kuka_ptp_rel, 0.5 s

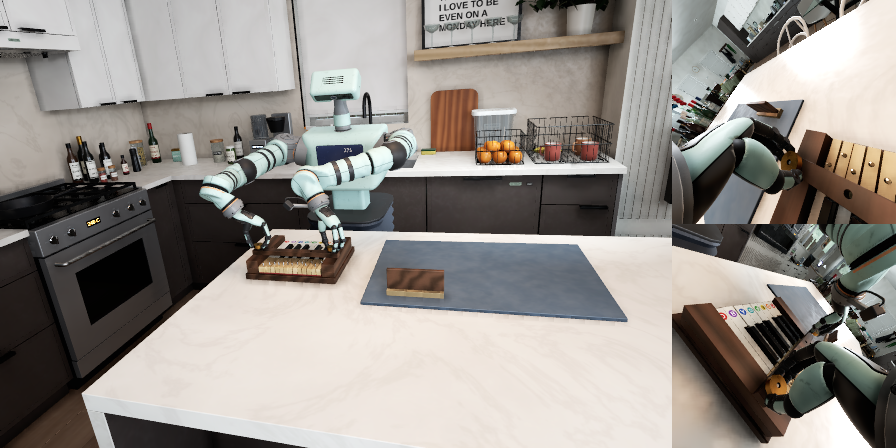R joints 86 28 -52 32 141 -107 -47, 618 -116 998, 0 0 -100, -17 99 0, 21, tips 13 21 104, 20 55 105, 6 54 105. L joints 97 28 -83 65 108 -124 161, 612 113 998, 1 0 -100, -46 -89 0, 20, tips 13 -22 104, 21 -54 105, 5 -55 105. Torso joints 261. Base. Camera 1672 481 1450, -90 -30 -33, -29 95 -8

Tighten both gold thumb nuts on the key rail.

R: PTP_REL {A1 -5.77, A2 17.24, A3 -9.05, A4 37.21, A5 -23.00, A6 36.74, A7 38.32}
R: GRIP(6.0)
R: SET_thumb({thumb_x -0.2, thumb_y 3.3, thumb_z -1.0})
R: SET_index({index_x -0.3, index_y -1.2, index_z -0.1})
R: SET_middle({middle_x -0.8, middle_y -1.4, middle_z -1.5})
L: PTP_REL {A1 -10.31, A2 14.55, A3 11.23, A4 21.74, A5 -26.29, A6 28.52, A7 -51.51}
L: GRIP(4.9)
